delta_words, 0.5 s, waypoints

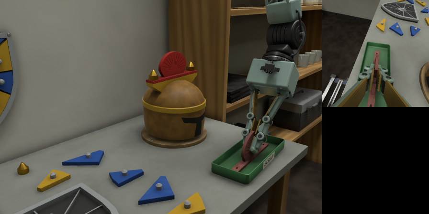R 243 371 771, -37 82 -44, -77 0 64, 7. Camera 420, -1 32 95, 100 3 0

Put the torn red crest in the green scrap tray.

R right 0 tipaway 0 open 35
